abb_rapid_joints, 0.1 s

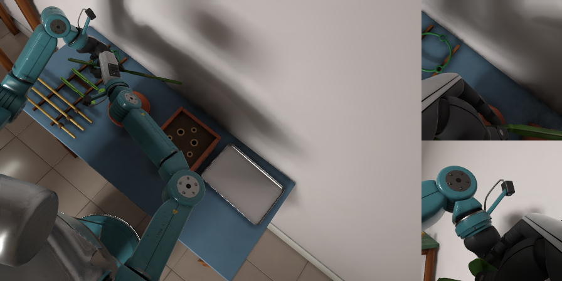R joints 84 -2 -84 76 27 -22 86, 540 259 260, 1 77 -63, 79 38 48, 4, tips 15 34 124, 15 62 125, 6 43 74. L joints 55 27 -11 83 63 -99 91, 597 208 211, -2 -93 -38, -47 -33 82, 0, tips 17 -38 124, 16 -56 125, 6 -45 63. Torso joints 259. Base. Camera 231 -259 1100, 36 9 -93, 56 -82 13
T_ROB_R: MoveAbsJ [84.3,-1.6,-83.9,75.6,27.1,-21.5,86.2], vmax, fine, tool0;
T_ROB_R: g_MoveTo 3.9;
T_ROB_R: Set_thumb [15.4,33.6,124.5];
T_ROB_R: Set_index [15.5,61.6,125.4];
T_ROB_R: Set_middle [6.1,43.3,74.0];
T_ROB_L: MoveAbsJ [55.3,27.2,-10.9,82.8,63.3,-99.3,90.5], vmax, fine, tool0;
T_ROB_L: g_MoveTo 0.0;
T_ROB_L: Set_thumb [17.4,-37.8,124.3];
T_ROB_L: Set_index [16.2,-56.4,125.5];
T_ROB_L: Set_middle [6.5,-44.9,62.9];
Set_torso [259.0];
Set_base [0.0,0.0,0.0];

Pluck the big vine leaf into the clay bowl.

T_ROB_R: MoveAbsJ [84.0,-2.1,-83.7,75.1,26.8,-21.5,86.2], vmax, fine, tool0;
T_ROB_R: g_MoveTo 0.3;
T_ROB_R: Set_thumb [15.4,37.6,124.4];
T_ROB_R: Set_index [16.5,56.6,125.4];
T_ROB_R: Set_middle [6.0,44.2,74.1];
T_ROB_L: Set_thumb [17.4,-50.8,120.3];
T_ROB_L: Set_index [18.2,-43.8,120.7];
T_ROB_L: Set_middle [6.4,-44.8,63.2];
